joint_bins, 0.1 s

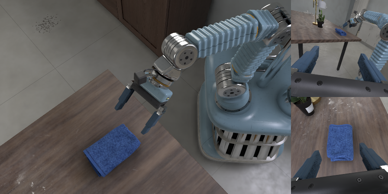R joints 87 -30 25 96 25 48 148, 346 -565 879, 58 -50 -64, -64 -77 3, 91. L joints -10 -31 -7 125 63 72 91, 286 102 906, 22 -97 -7, -97 -22 5, 94. Torso joints 182. Camera 619 -511 1575, -44 -3 -90, -6 100 0

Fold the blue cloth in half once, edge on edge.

121 132 115 122 136 138 124 255 128 128 128 128 128 128 128 255 128
